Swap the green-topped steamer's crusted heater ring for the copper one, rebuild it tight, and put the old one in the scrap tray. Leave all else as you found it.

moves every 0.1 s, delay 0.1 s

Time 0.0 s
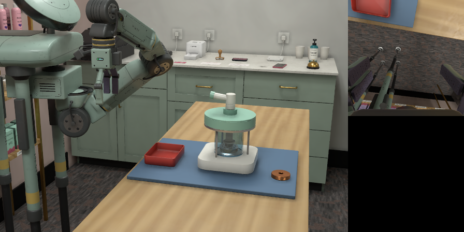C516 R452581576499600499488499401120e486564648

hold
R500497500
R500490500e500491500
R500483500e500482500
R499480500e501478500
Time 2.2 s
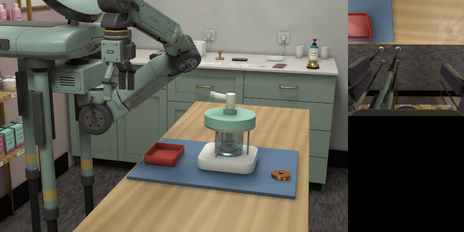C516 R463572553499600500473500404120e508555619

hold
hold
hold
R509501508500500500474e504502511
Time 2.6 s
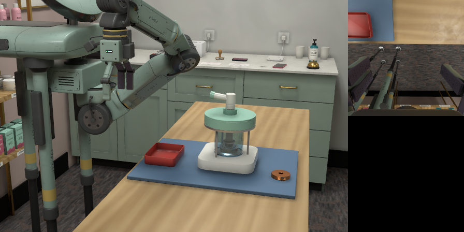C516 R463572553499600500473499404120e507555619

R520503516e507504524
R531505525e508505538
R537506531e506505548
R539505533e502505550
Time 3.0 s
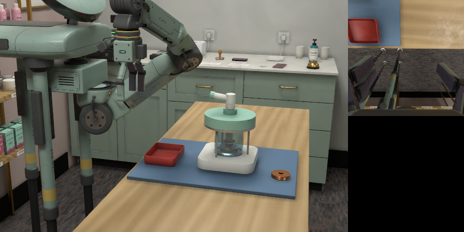C516 R473574561499600499473499404106e509556629

R540505534e498505550
R541506535e495505549
R540506534e492504545
R540506533e489504543
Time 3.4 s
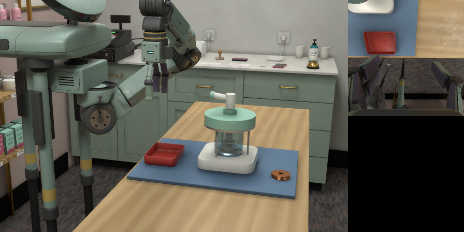C516 R490576576499600499473499404094e509559650

R540506534e487503540
R540506534e486503536
R540506533501500499500e486503532
R533505527e488502524
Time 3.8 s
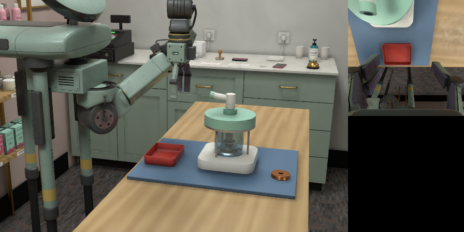C516 R507579591499600499473499404094e504561668

R524503520e491501516
R513502511
hold
hold
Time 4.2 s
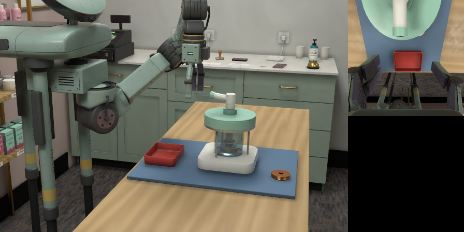C516 R515580598500600500473499404094e500562676

hold
hold
hold
R510502498500499500460
R522504496500499500460
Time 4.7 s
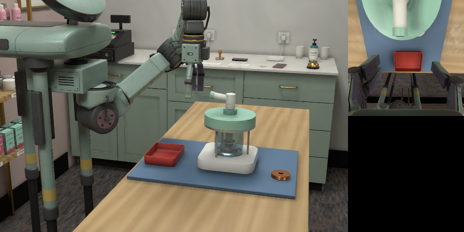C516 R515580598500600500473500404094e500562676

R534507494500500500460
R541509492500501500460e512505486
R544509491500501500463e511504484
R540508492
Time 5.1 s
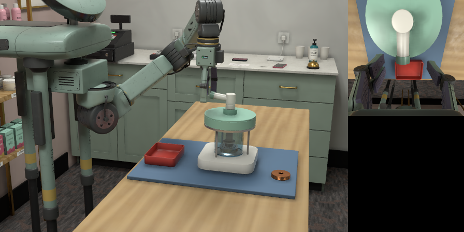C516 R528583596499600500473500404075e505564671

R532505493
R524503494
R513502496
hold
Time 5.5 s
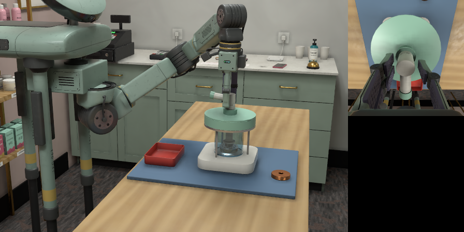C516 R543585593499600500473500404046e509566665

R500500500
R500499500500500499470
hold
R500500500
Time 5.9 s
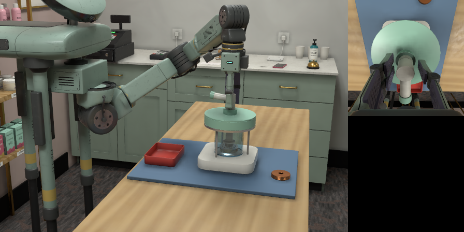C516 R544585592500600500473500404046e509566664

hold
hold
hold
hold
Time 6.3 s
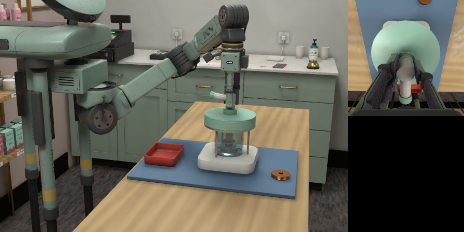C516 R544585592500600500473500404028e509566664

hold
hold
hold
R500494500e497494499
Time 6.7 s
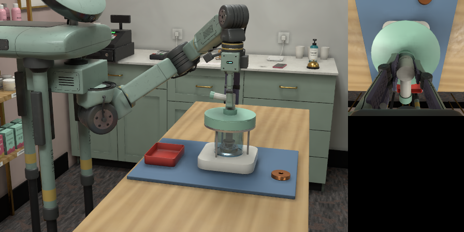C516 R544585592500600500473500404027e509566664

R500488500e494488497
R499484500e493486496
R500486500e493488496
R500492500e496492498
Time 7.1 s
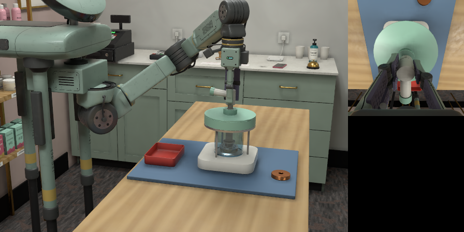C516 R543581592500600500473500404027e507562663

R500497500
hold
hold
R495497490501500496500
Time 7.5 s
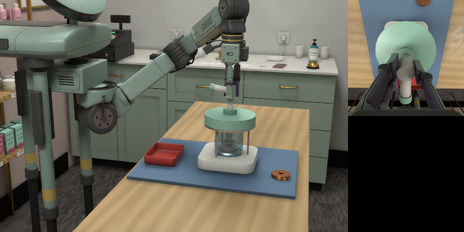C516 R544579592500600500473500404027e506560663

R489495479501501491500
R482495468502502486500
R479500461502502483500e499492483
R479510459501501482500e505498481
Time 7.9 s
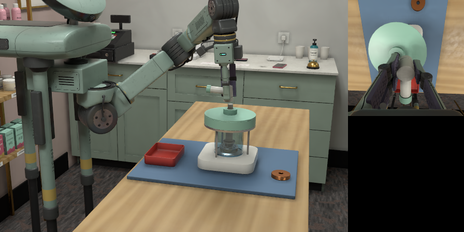C516 R539578585512599502472505404027e505557660

R479521460501501482500e507502481
R482533466501500484500e513510481
R484542471500500487500e517518481
R489549478500500491500e515518487
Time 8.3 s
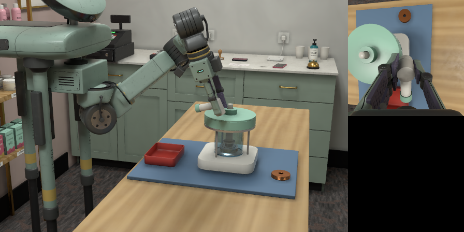C516 R531586568537593505474515405027e508557651

R492551485500500494500
R494555490500500496500
R496554493499501498500
R498551496499501499500
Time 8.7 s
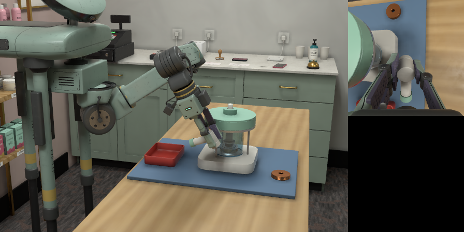C516 R527608561548588506476519405027e513564646

R499545498
R499532500500500500500
R499519500
R499508500
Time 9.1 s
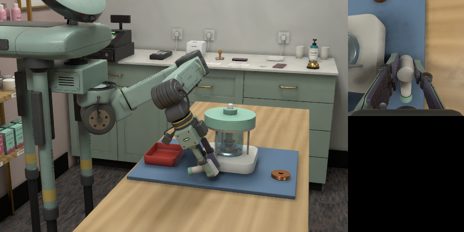C516 R527627559549587505476519405027e517570645

hold
hold
hold
R500500500500500500519
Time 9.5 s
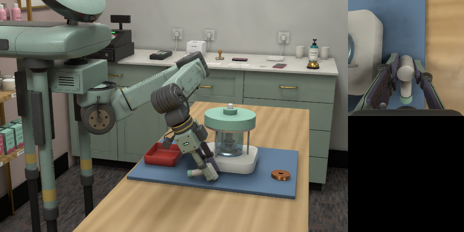C516 R526629560548587505476519405027e517571644

hold
hold
hold
hold
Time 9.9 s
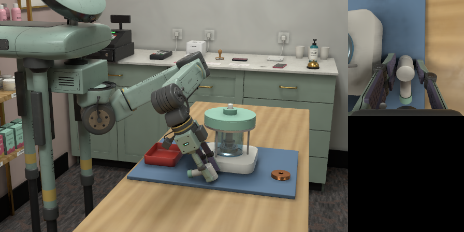C516 R526629559548587505475519405042e517571644

hold
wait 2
R495490500
R489480499
R486475499
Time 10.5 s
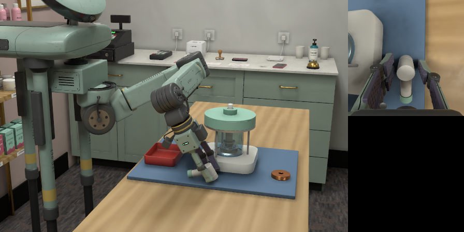C516 R526628559548587505476519405046e517570644

R489475499500500500508
R495470500
R500463502500499501500e494490502
R503456506500499503500
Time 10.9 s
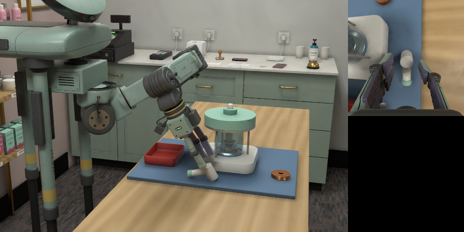C516 R521616559549587504476518405051e514565644

R506452510500500504500
R510450514500500506500
R512453517500500508500
R517455523500500510500
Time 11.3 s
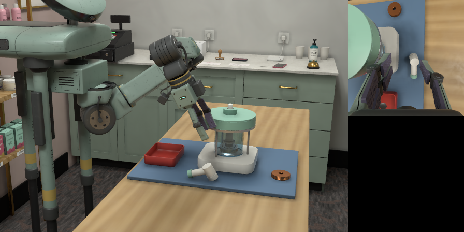C516 R523596563543590504475517405054e511561647

R520460528499500512500
R523471533499499514500
R526481537499499516500e496501519
R527498538499498517500e495503523
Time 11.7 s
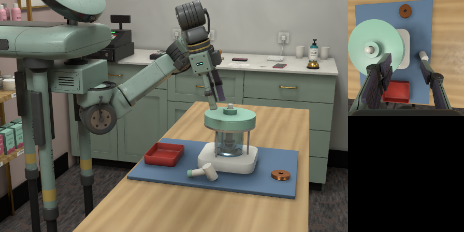C516 R531579575527596503473510404054e509560654

R526511537499498516500e497507523
R522519530499498513500e500512519
R515519521499499509500e502512514
R507512510
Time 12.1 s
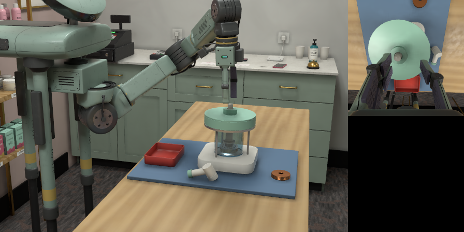C516 R542582590504600500473501404054e508563662

hold
hold
R500500500
R500502500
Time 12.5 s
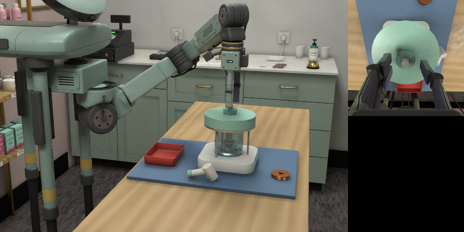C516 R544585592500600500474500404054e509565664

R500508501
R501515501
R501516500
R500512499
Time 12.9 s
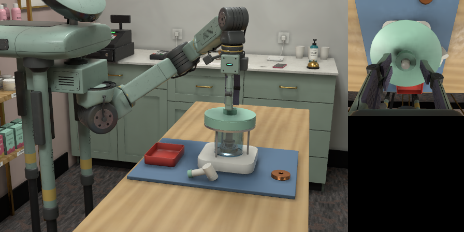C516 R544588593500600500474500404054e509567666

hold
R500502500
hold
R500500500500499501474
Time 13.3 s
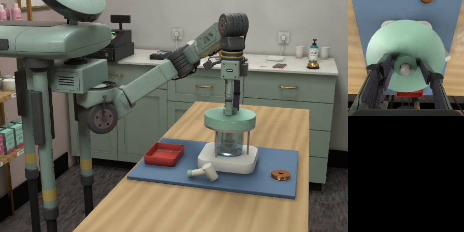C516 R544591592500600500474500404054e509568666

hold
R500500500500500500500
hold
hold
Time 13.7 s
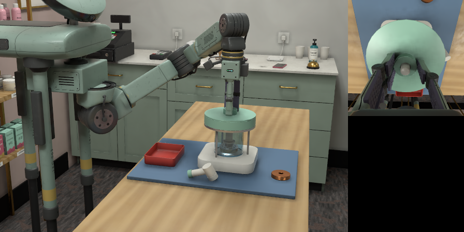C516 R544591592500600500474500403040e510568666

hold
hold
hold
hold
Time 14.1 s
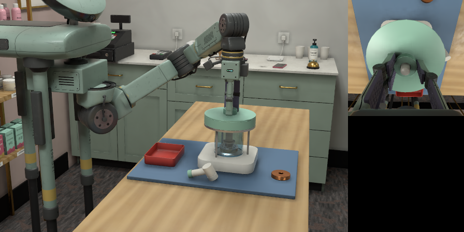C516 R544591592500600500474500403040e510568666

hold
R500488500
R500475500
R500465501e489476490
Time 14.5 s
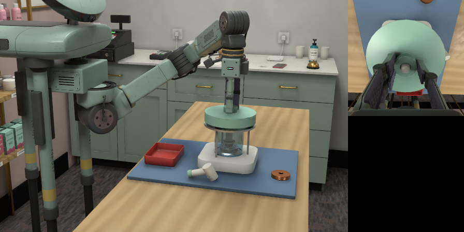C516 R544588592500600500474500403039e509568666

R501461504500499498500e481468493
R505464514499498495500e480474503
R509473525498496492500e483488516
R514487538498494493500
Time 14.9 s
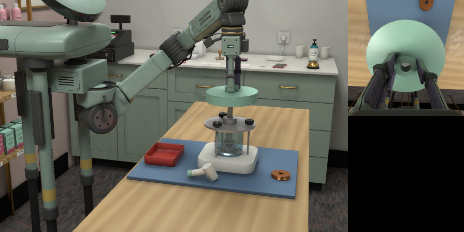C516 R545573596505600499476500403039e503557663

R516500546499492496500
R517510549500492499500
R517516548500492500500
R516519547501492500500
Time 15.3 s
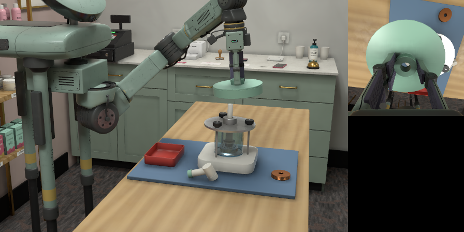C516 R552574616510599498487500401039e498559675

R515522547501492500500
R515524545500493500500
R515526544500493500500
R515527543500493500500
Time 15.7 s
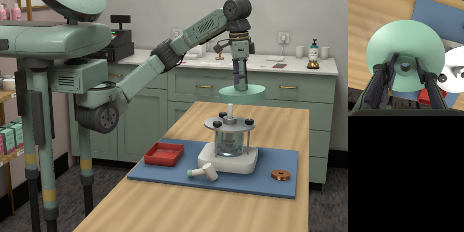C516 R558583636510599499498499400039e494566687

R514529543501493500500
R514530542501493500500
R514531540500493499500
R513534539500494499500e490517517
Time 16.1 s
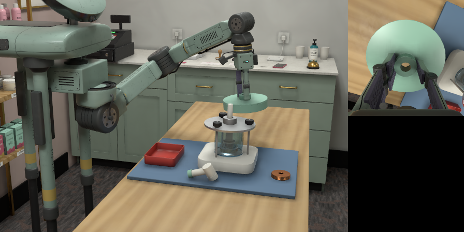C516 R564596654510600501509500400039e490574696

R512535537500494500500e491514514
R512537535500494504500e493506508
R511540532499495507500e499507504
R507539524499496507500
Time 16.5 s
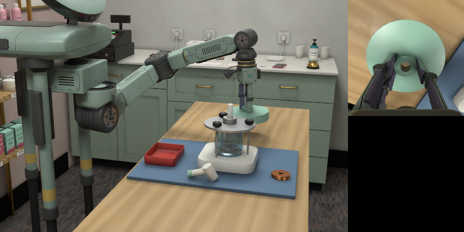C516 R569612670506600501517500402039e487580702

R505538517500497505500
R502527507500499502500
R501517502
R500507500500500500500
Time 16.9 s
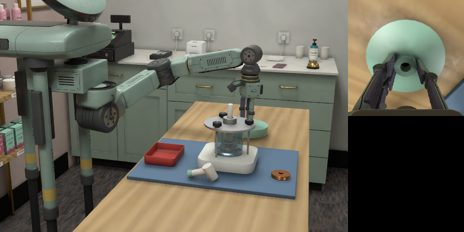C516 R571626676500600500521500402039e488586703

hold
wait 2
R500500500500500500514
hold
hold
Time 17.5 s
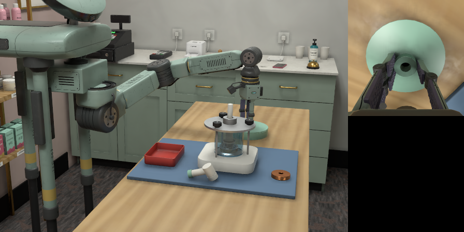C516 R571627676500600500521500402040e488587704

hold
hold
hold
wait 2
R500489500
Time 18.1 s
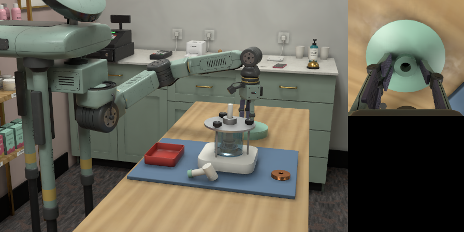C516 R571627676500600500521500402054e488587704

R499478497500500500479
R498468487500503500500
R496466477500506500500
R495466466500508500500
